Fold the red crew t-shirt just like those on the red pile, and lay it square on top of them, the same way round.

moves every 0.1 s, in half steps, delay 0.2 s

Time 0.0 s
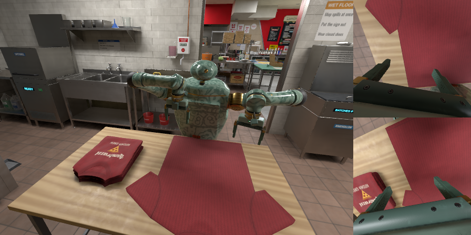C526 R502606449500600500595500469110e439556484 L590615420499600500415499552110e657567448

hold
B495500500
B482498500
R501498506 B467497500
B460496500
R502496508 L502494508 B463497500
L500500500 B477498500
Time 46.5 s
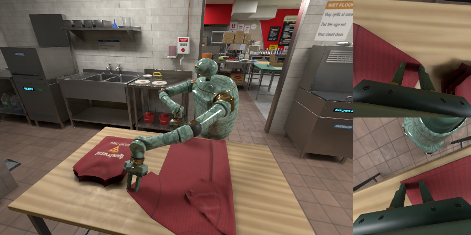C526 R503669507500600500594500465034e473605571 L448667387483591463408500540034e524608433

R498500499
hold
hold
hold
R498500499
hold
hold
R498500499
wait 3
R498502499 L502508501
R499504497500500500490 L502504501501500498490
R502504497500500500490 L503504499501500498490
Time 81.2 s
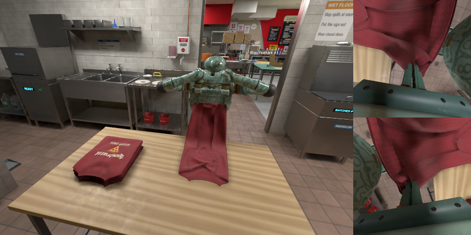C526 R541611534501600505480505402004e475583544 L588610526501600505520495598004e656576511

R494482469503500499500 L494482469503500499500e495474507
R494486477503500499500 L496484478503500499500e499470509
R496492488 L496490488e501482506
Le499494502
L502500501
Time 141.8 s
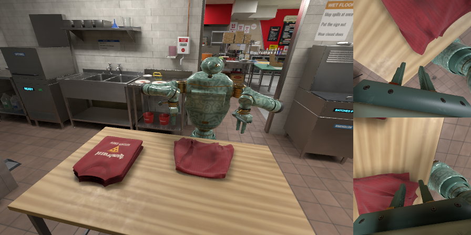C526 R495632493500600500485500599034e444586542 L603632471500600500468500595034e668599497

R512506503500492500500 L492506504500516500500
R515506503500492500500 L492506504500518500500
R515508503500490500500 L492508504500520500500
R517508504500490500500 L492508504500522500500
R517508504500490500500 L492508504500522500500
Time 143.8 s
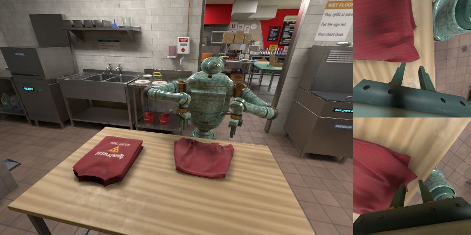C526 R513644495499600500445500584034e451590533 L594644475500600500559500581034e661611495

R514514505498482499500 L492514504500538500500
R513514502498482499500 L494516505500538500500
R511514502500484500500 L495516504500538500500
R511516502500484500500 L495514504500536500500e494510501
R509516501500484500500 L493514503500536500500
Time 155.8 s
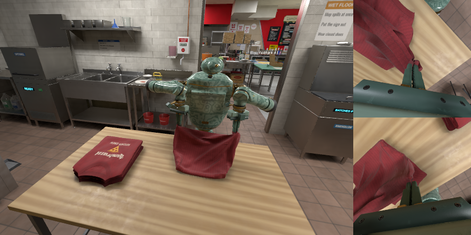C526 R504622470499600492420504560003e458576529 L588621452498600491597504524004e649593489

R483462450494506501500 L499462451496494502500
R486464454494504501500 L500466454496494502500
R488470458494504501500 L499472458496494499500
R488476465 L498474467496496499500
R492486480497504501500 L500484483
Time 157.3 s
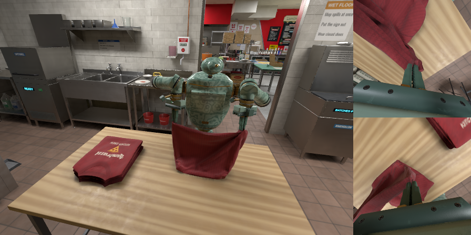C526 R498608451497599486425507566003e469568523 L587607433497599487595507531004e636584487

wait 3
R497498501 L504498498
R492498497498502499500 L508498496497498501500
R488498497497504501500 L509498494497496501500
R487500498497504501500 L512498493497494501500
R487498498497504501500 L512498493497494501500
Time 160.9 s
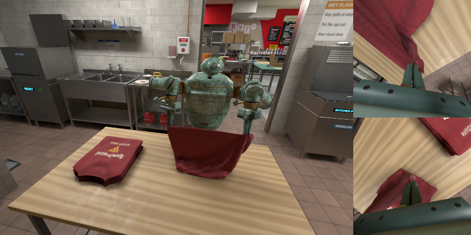C526 R491608442496599483428509569003e466569516 L589607422497598483593509536004e636585479

B518499500
B519499500
B519500500
B520500500
B521500500
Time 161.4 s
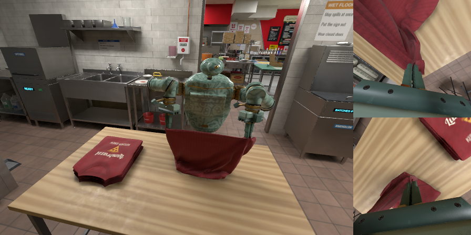C526 R490608434496598483428509569003e464569508 L588607414497598483593509536004e634585470

B521499500
B521499500
B521500501
B521500500
B521499500
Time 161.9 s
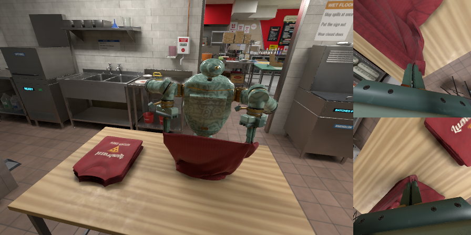C526 R487608423496599483428509569003e462569497 L585607403497598483593509536004e632585460

B521499500
B520500500
B519500500
B519500500
B518499500
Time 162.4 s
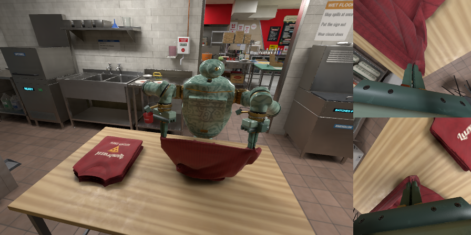C526 R485608412496599483428509569003e460569486 L583607392497598483593509536004e630585449

B517499500
B516499501
B515500500
B514500500
B513500500
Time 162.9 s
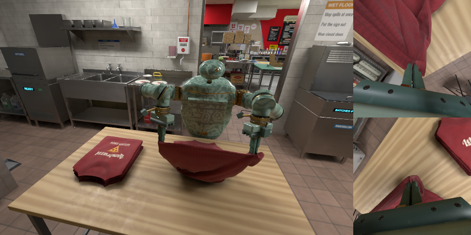C526 R483608403496599483428509569003e458569477 L581607384497598483593509536004e628585440

B512500500
B510500500
B508500500
B506499500
B505500500
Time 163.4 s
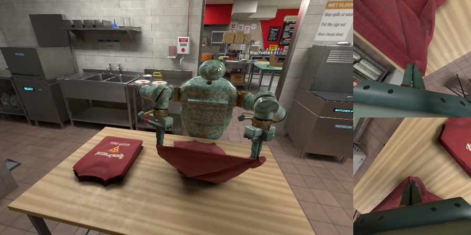C526 R482608397496599483428509569003e456569471 L580607377497598483593509536004e627585434

B504500500
hold
hold
hold
hold
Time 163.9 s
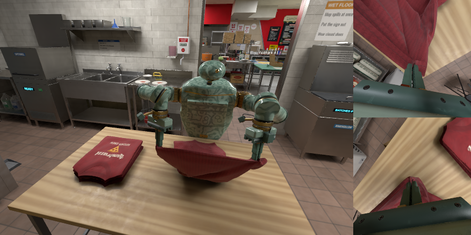C526 R482608394496599483428509569003e456569469 L580607375497598483593509536004e626585432

hold
hold
hold
R496506488494502501500 L495506489494498501500
R493516476490504500500 L493516476491496503500
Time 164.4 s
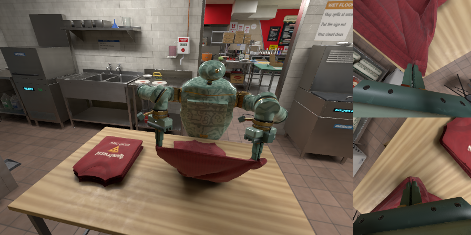C526 R482608395496599483428509569003e456569469 L580607375497598483593509536004e626585432

R489526463486506500500 L488526465487494505500
R488530458483506500500 L487530459482494505500
R486532454478508500500 L484534455479492505500
R486536449476510500500 L484538453478490507500
R486542447474510502500 L483542450476490507500
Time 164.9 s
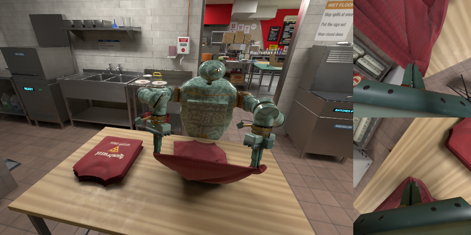C526 R480613388495597475430515570003e456573467 L577612368494597475591515538004e624591431

R488544446473510501500 L483544447473490508500
R489546449473510501500 L482546449472490510500
R488548450471510500500 L481548453473490511500
R491550453472510498500 L483550457476490510500
R492550456475510498500 L485552458479490510500
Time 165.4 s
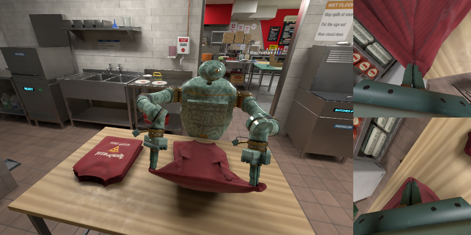C526 R476624374491589455436530571003e455584466 L573623355491589455586530542004e622600431

R495548458478510497500 L485550461480492511500
R497548462478510497500 L486548464480492511500
R501546467479510495500 L487546469480492511500
R503542471481508496500 L488542475483492510500
R502538475483508496500 L490540479484494509500
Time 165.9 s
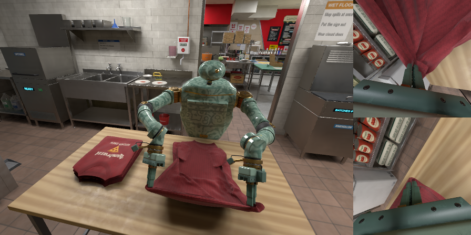C526 R474637362488578438443545568003e456596464 L569636344488578439579545542004e620609433

R502534479485506497500 L491534482486494510500
R504530483487506498500 L493530485487494508500
R503522488489506498500 L494522491491496506500
R503512495 L496512495
R500504500497500501500
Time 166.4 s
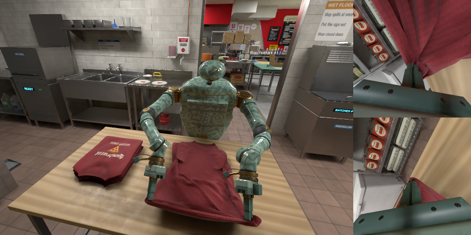C526 R475647356486569429449556565003e460605463 L566646338486569429572557540004e619616434

hold
L501498503
hold
hold
hold
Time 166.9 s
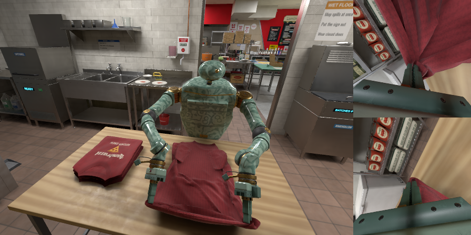C526 R475649355485567427449558564003e460607463 L566648337485567427571558540004e618617435

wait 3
R497510501501492506500 L506510499497506493500
R494522498503486514500 L511524495496514485500
R493530500504484519500 L512530493496518481500
R493526500504482519500 L511526495496518481500
R493522500502482518500 L508522498496518481500
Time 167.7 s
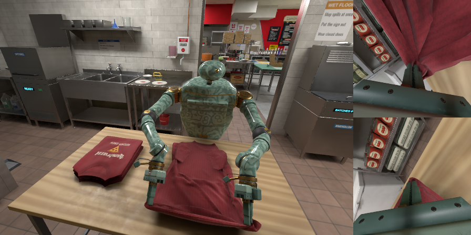C526 R474652354486567427442554561003e460608463 L567651336485567427577554534004e618617435

R493520500502482518500 L508520498496518481500
R496520499504482519500 L507518497496518481500
R494516501504484519510 L507516497495516482510
R494512501503486517506 L504514498497514483505
R494510501501488513511 L503510499499512487507
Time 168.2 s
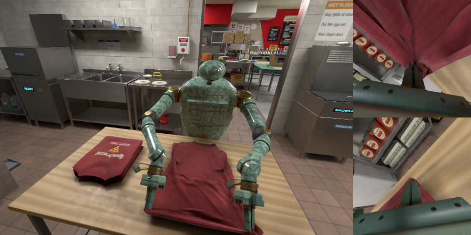C526 R473659354486567427424540552003e462609463 L569657335486567427590540519004e618618435

R497508501500490510500 L500506500498510492500
R497504501502494508514 L504504501499506494511
R497500501
R497498501500500500510 L504498501498502499510
R496496502500500500500 L504496501
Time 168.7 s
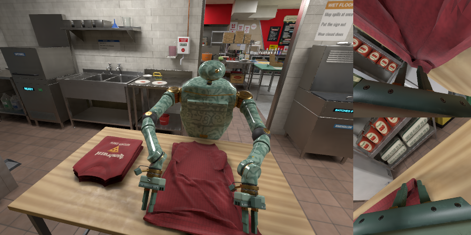C526 R471661354485567427417531545027e462610463 L570660335486567427594532511026e618618435

R495494504 L507496500500500500500
L504494501
hold
hold
hold
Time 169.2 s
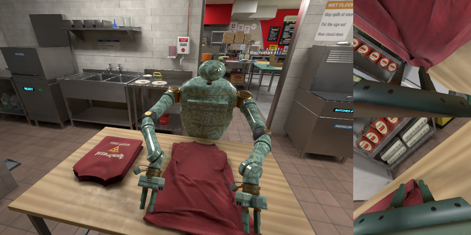C526 R470660354485567427416531545037e461610463 L571659334485567427594531510036e619618435

R499492502 L502492501
R499484502503500499500 L502484501503500499500
R498478503 L504478501504500498500
R497476505504500498500 L506476502504500498500
R494474505506500499500 L508472503506500499500
R495470507506500499500 L509470504
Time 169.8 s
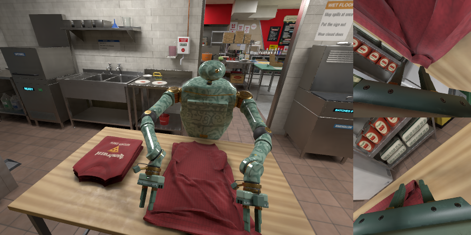C526 R470658355486568428417531546037e461608463 L572656334486568428595531511036e619617435

R493470510506500499500 L513470506506500499500
R491468513506500499500 L513468509506500499500
R487466515506500499500 L513466509506500499500
R489466517507498500500 L517468511508500498500
R486466520510498500500 L519466515511500498500
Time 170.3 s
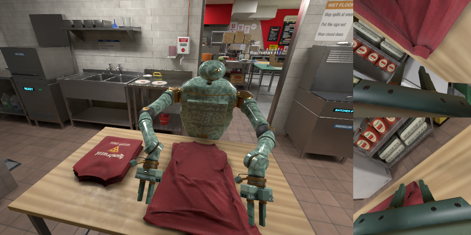C526 R468650357486572432417529548037e458603464 L574649336486572432595529512036e622613434

R486466527516496499500 L521466519515502496500
R487466537518496498500 L526466530518504495500
R485466550520494499500 L532468541519506494500
R485468565523494499500 L538466555520506492500
R484468576523494499500 L543468565522506493500
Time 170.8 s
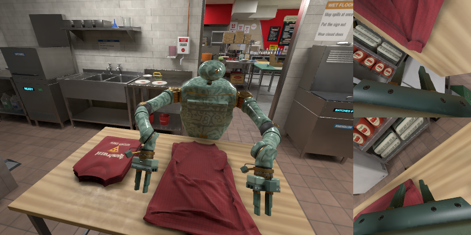C526 R465642364489580441416525549037e453596466 L580640341488580441596525513036e626609433

R485470589523494499500 L546468578522506493500e563480511
R486472599523494499500 L551470585522506493500
R484472608522494500500 L555470593522506493500
R484474612522494500500 L554474598522504493500
R484476615522494500500 L555476600522504493500
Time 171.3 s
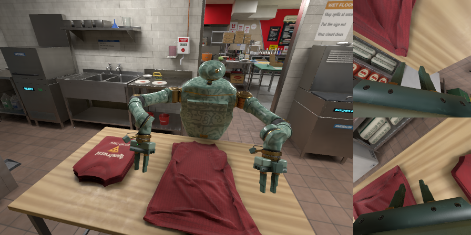C526 R461634386493590457414516548037e442588476 L592633360490590457598516511036e641605436

R485478614520494499500e458476566 L555478600521504495500
R487482612520494499500e462478566 L554480598518504495500
R485482611518496498500e465480568 L553482597518504495500
R488484603517496500500e470488565 L547484590517504497500
R489486594514496500500 L545484584515504496500
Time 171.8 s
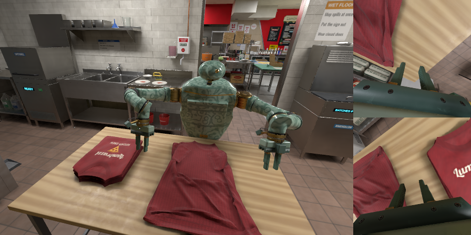C526 R457628414495596472411509545037e430582493 L606627385494596472599509509036e660599444

R490488583513498499500 L539490575512504496500
R490492571513498499500 L535492563512502496500
R495494543 L520496538
R499498516 L507498515
hold
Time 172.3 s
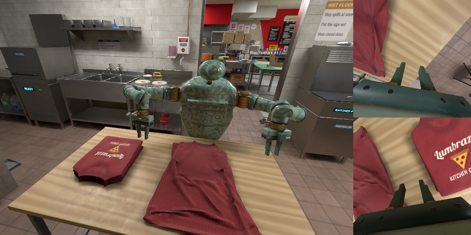C526 R455625436497598482410505543037e423580508 L616624404497598482600505506036e673594455

hold
hold
hold
B496501500
B485502499
B470505498
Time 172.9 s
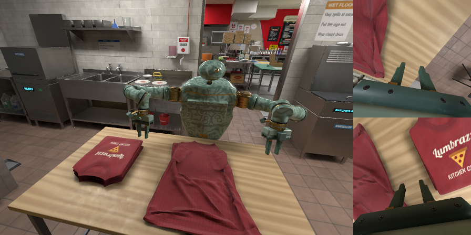C526 R455625437497598483410505543037e423580509 L617624405497598483600504507036e673593456

B457507497
B447509497
R501498503 B443509497
B444509497
B452508497
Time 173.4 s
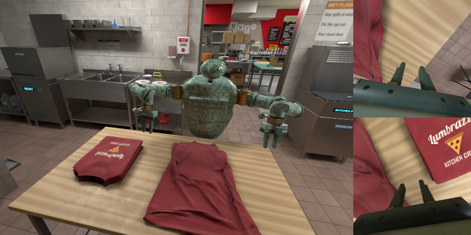C526 R460625453497598483410505544037e428580526 L621624420497598483600504506036e678593470

B464506497
B480503498
hold
hold
hold
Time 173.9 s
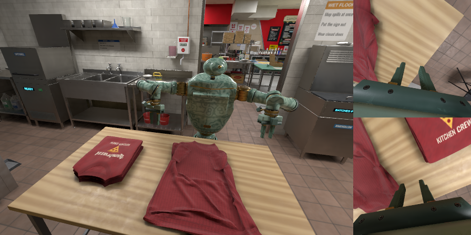C526 R466625476496598483411505545037e436580548 L628624441496598483600505505036e685593490

hold
hold
hold
hold
R514504497500506500500 L481504504500494500500
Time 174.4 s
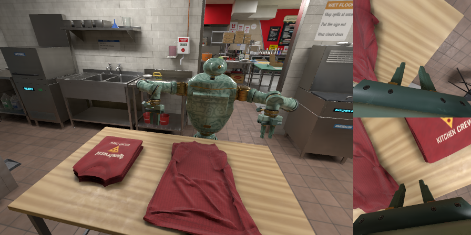C526 R466625475496598483411505545037e436580548 L627624440496598483600504505036e685593490

R531508494501512498500 L458508508502488501500
R541512489502518497500 L441512508502482501500
R545514487502520497500 L436514509503480502500
R551514489502522497500 L429516512503478502500
R554516488504524498500 L423518513503476502500
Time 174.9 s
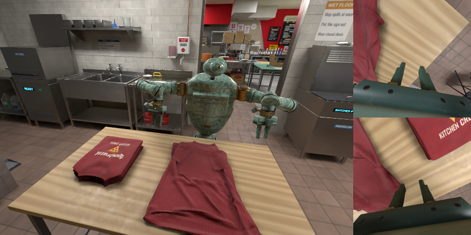C526 R471627473496599484415505552037e437580544 L620626441497599484599505512036e681593486

R556518485504526498500 L421520514503472502500
R559520485502528497500 L419520512503470502500
R559520487502530497500 L418522514503470502500
R559522487503530495500 L416522513503468502500
R559524485503532495500 L418524514505466503500
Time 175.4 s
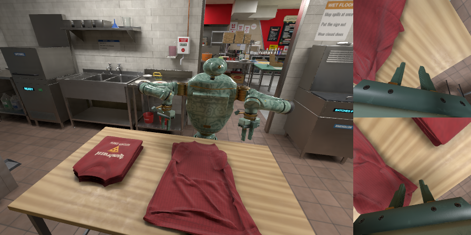C526 R485632469495599488429505570037e442581532 L601631444500599487593505536036e667592477

R559524485503534495500 L421526514504466505500
R557526488503536495500 L422528515504464505500
R554526488503536495500 L428528514505464503500
R548526489503536495500 L433526513505464503500
R547526491503536495500 L439526512505462503500
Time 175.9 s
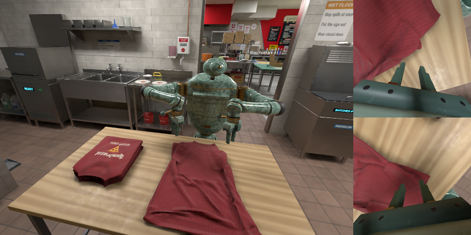C526 R500638465495600493453504588037e450585519 L580638448501600491578505562036e649591469

R542526492503538495500 L446528512505462503500
R536526493503536495500 L454528510505464503500
R531526494505536496500 L463528508505464503500
R527526496505534496500 L470526509503466502500
R521524497502528497500 L478526507503470502500
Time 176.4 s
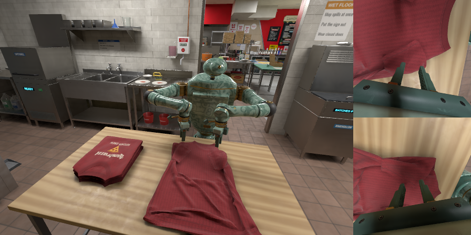C526 R512645463498600497484502599037e458591510 L564645450501600497553502585036e635592467

R517524500499522497500 L485524504503476502500
R514524500501516498500 L489522505501484503500
R512522501501510498500 L492522504499490502500
R510520500500508500500 L492520504500494500500
R509518501500506500500 L493518503500494500500
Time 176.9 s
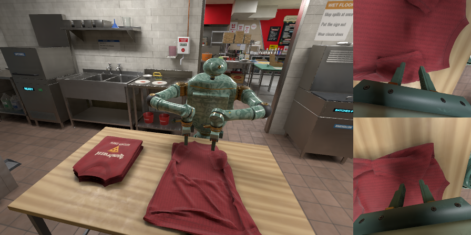C526 R517652462500600500508500600037e461597507 L559652451500600500530500595036e630595466

R506518502500506500500 L495516504500494500500
R504516501500506500500 L497516505500494500500
R503512502 L498514503
R502510501500504500500 L499512502500496500500
R501506503
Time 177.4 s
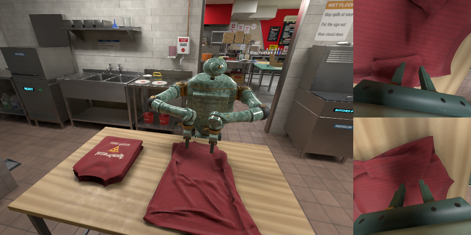C526 R519657462500600500514500599037e463600507 L557657452500600500525500597036e628597467

hold
L502498501
hold
hold
hold
R500506500 L502506501
